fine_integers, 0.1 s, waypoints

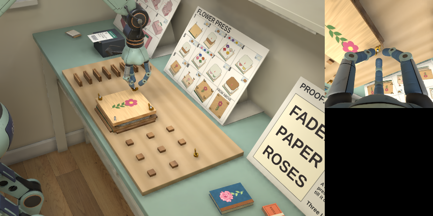R 512 22 894, -1 1 -100, 83 56 0, 20, tips 0 -18 147, 16 9 146, -16 9 147. Base. Camera 161 -1090 1632, 31 75 -59, 93 -36 3
51182,2217,89428,-14780,-27635,-48,2033,0,-1811,14651,1563,918,14647,-1569,934,14700,0,0,0

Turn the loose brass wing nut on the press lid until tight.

51300,2562,89444,-859,-31365,-189,1996,0,-1823,14650,1566,906,14649,-1601,904,14699,27,6,0
